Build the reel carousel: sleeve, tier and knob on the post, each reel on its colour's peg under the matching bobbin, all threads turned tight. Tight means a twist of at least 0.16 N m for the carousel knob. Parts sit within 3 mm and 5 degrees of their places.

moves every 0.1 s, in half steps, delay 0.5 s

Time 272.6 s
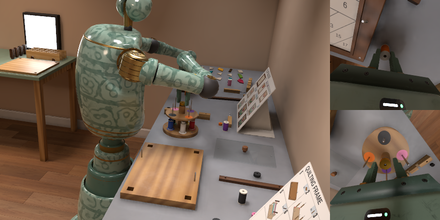C523 R536663653500600500418500557044e554620584 L555691789500600500503500400025e492614759

hold
hold
R500500500500500500482
hold
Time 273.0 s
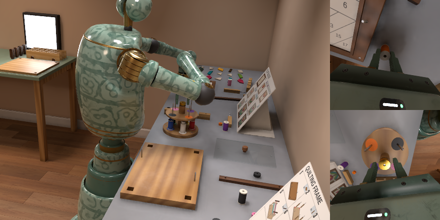C523 R536663654500600499401500489040e551626585 L555691789500600500503500400025e492614759

hold
hold
R497500501500508500500
R497500501500544500504
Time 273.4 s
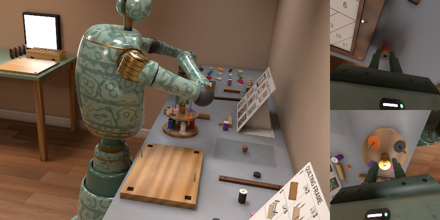C523 R536663654501600499402500482029e551626585 L555691789500600500503500400025e492614759

R497500501501582498500
R498500499501600498500e511472495
R498500499501604498500
R498500499501604498500
R498500499501604498500
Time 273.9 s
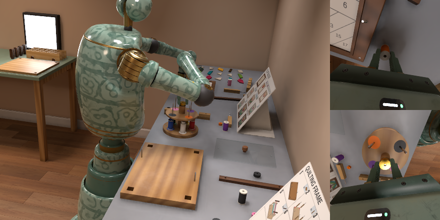C523 R536663654501600499401500489029e552624585 L555691789500600500503500400025e492614759

R498500499501604498500e508468498
R498498499501604498500
R498498499501604498500
R498498499499604497500
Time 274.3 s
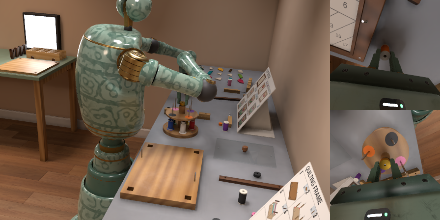C523 R536663654500600499419500559029e554617584 L555691789500600500503500400025e492614759

R498498499500604500500e504468501
R498498499500604500500
R498498499501602498500
R498498499501602498500
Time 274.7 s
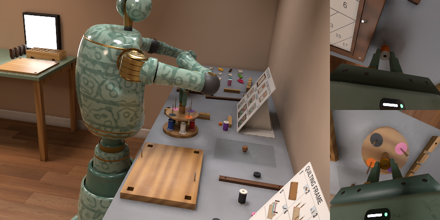C523 R536663654500600500485500599029e556610584 L555691789500600500503500400025e492614759

R498498499501604498500e501466506
R498498499500604500500
R498496499501602498500
R498496499501604498500
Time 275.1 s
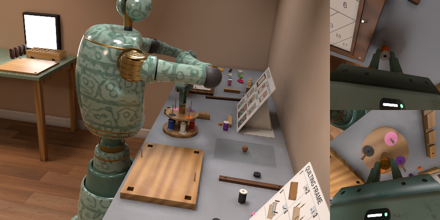C523 R536663654500600500559500580029e557602584 L555691789500600500503500400025e492614759

R498496499501604498500
R497496498501602498500e495466507
R497496498500602500500
R497496498500604500500
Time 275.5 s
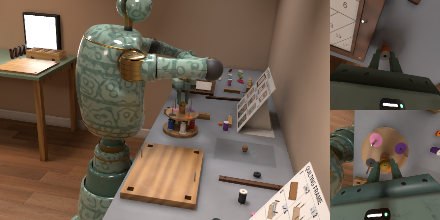C523 R536663654500600500599500515029e557594586 L555691789500600500503500400025e492614759

R496496499500604500500
R496496499500604500500
R496496499501604498500
R496496499501604498500e488464514
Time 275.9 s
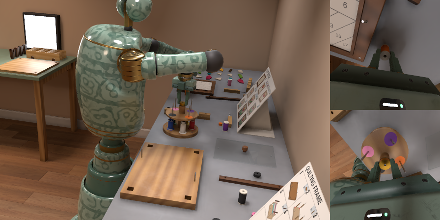C523 R536663654500600500581500441029e556587587 L555691789500600500503500400025e492614759

R497496501500606500500
R500496500500598500490
R501496498500562500500
hold
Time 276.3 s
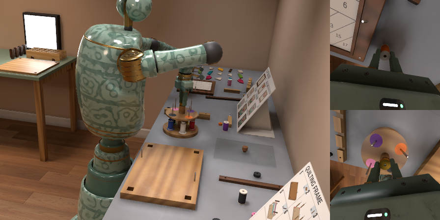C523 R536663654500600500515500401029e554578590 L555691789500600500503500400025e492614759

R499496497498502499500
hold
hold
R501496498500500500504
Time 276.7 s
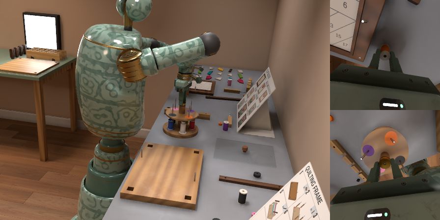C523 R536663654500600500446500416030e552572592 L555691789500600500503500400025e492614759

hold
hold
R501498498498500499515
hold
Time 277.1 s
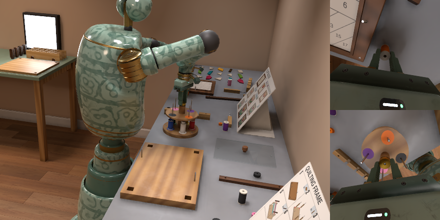C523 R536663654500600500443500418029e551572593 L555691789500600500503500400025e492614759

R498498499
hold
R499500502500478500500
R500500500500438500500
R500500500499412502500
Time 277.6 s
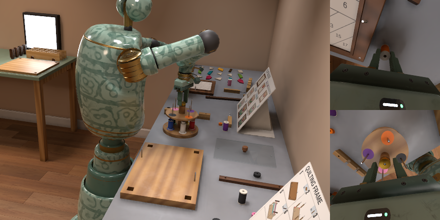C523 R536663653501600499442500418044e551572593 L555691789500600500503500400025e492614759

R500500500499404502500
R500500500500404500500
R498500499500406500500e512542486
R500500500499406502500
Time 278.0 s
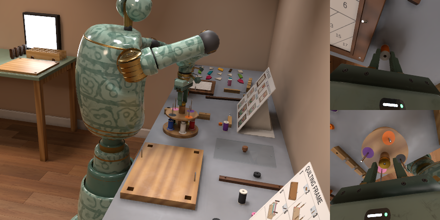C523 R536663654501600499462500408044e552574592 L555691789500600500503500400025e492614759

R500500500497404501500
R500500500498420499496
R500500500500450500500
R500500500500474500500
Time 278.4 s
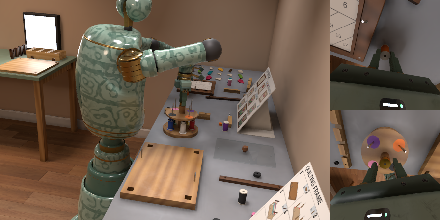C523 R536663654500600500533500406044e555582588 L555691789500600500503500400025e492614759

hold
hold
R497500501500500500482
hold
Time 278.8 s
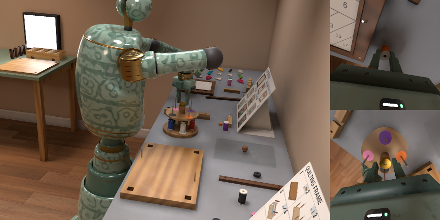C523 R536663654500600499579499439040e556588587 L555691789500600500503500400025e492614759

hold
hold
R497500501500504500500
R497500501500522500504
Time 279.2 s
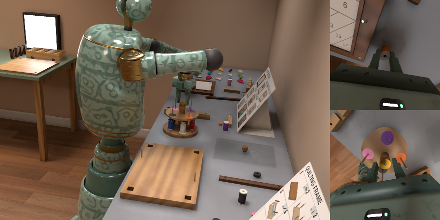C523 R536663654501600499582499443029e556588587 L555691789500600500503500400025e492614759

R497500501500538500500
R497500501500532500500
hold
hold
hold
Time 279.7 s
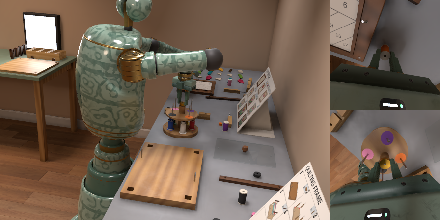C523 R536663653501600499579499439030e556587587 L555691789500600500503500400025e492614759

hold
R499500502502504501515
hold
hold
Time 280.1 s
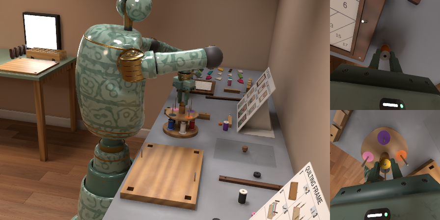C523 R536663653501600499571499429030e556586588 L555691789500600500503500400025e492614759

hold
R499484497 L500488500
R499460497 L500464500
R506446480 L498434496500502500500
R515446450 L497412491500508500500
R524460424 L497408473500512500500e474454521
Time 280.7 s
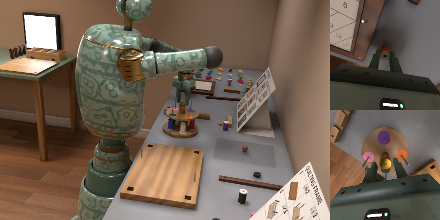C523 R536663654500600500570500428045e556586587 L555691789500600500503500400025e492614759

R529484408e501500401 L498416447499512502500
R532502401499500502497 L495434423499512502500
R533510399 L493452408499514502500
R531514400 L492466402499514502500
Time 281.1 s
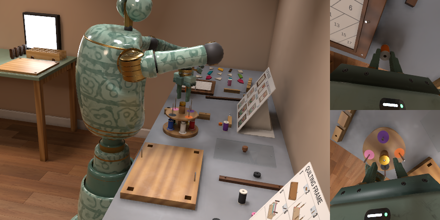C523 R537654651501600500569500428045e555579580 L555681788500600500501500400025e488608763

R531516400 L493476398499512502500
R532516401 L492480395497512501500
R532516401 L491482394497514501500
R532516401 L492482395499514502500
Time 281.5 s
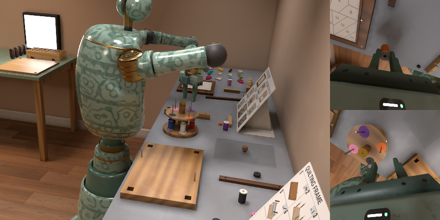C523 R544651631500600501570500428042e554580557 L554664776501600501492501400025e482601766

R531516400 L494484393499514502500
R533516399 L494484393499514502500e534484487
R532516401 L492482395497514501500
R531514400 L492482395497514501500
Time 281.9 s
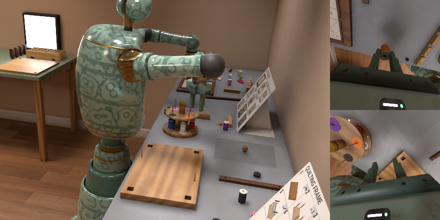C523 R551654609500600501570500428042e546585535 L553659753501600501482501402025e481599766

R532514401 L492482395499512502500
R532516401 L492482395499512502500
R532516401 L492484395499514502500
R531514402 L493482398500514500500
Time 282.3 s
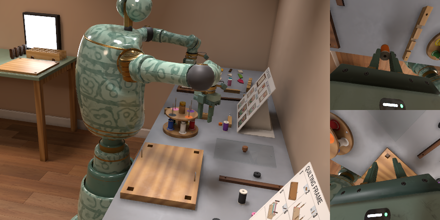C523 R559658588500600501570500428042e533590517 L551655730500600501472501404025e488596764

R531514402 L493482398498514499500
R532514401 L493482398498514499500
R532514401 L493482398500512500500
R531514402499500502500 L493482398499512502500
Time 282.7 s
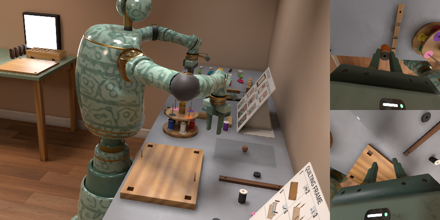C523 R566661566500600501570500428042e521595507 L549652707500600500462500407025e500593757

R531514402 L493482398497514501500
R532518405 L493484398498514499500
R532522405 L493484398498512499500
R530534411 L495486399498512499500
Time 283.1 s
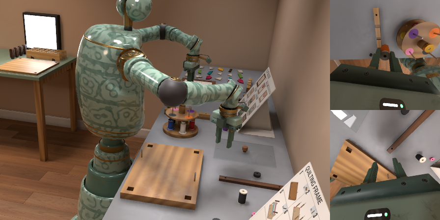C523 R573664544500600501570500428042e513597503 L548648685500600501453501412025e513589745

R525546425 L496490404498512499500e535500417
R519548448e524506512 L495498423498510499500
R511544471 L496508446498506499500
R505530489 L497510469498504499500
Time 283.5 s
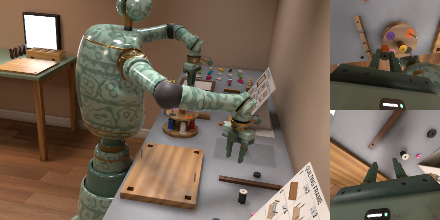C523 R580668523499600501570501428042e512598503 L546644662500600501444500417025e524584728

R501516498 L498508489
R501504503
R499502502
L499500502
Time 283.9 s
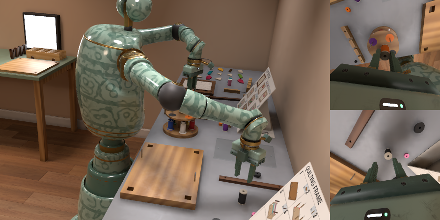C523 R585678508499600501570501428042e517600505 L545643643500600500438500422025e530585713

hold
hold
hold
hold
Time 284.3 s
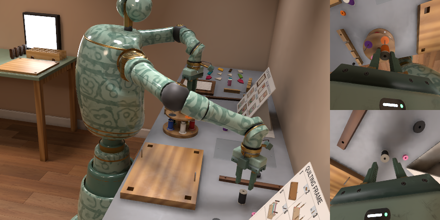C523 R586681507500600500570500428042e518600506 L545645640500600500437500422025e531586711

hold
R501498503
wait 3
R502514501 L497512501
R503530502 L497526501499500502500
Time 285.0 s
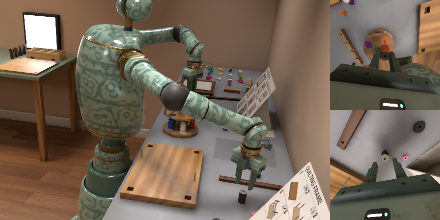C523 R586681507500600500570500428042e518600506 L545645640500600500437500422025e530586711

R503536499 L499524502
R500536500 L499518502
R500528500 L497516501
R498518499500500500480 L498520499
L498532499
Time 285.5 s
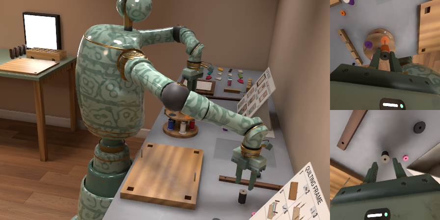C523 R586684508500600500570500428042e519601507 L544647640500600500437500422025e531588712

L499544502
L497550501
R499500502 L497548501
L500538500
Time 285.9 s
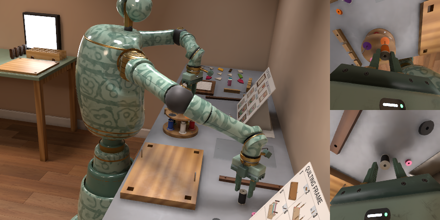C523 R586691508499600500570500428042e521604508 L545651640500600499437499422025e531591712

L500526500
L499514502
L497504501
hold
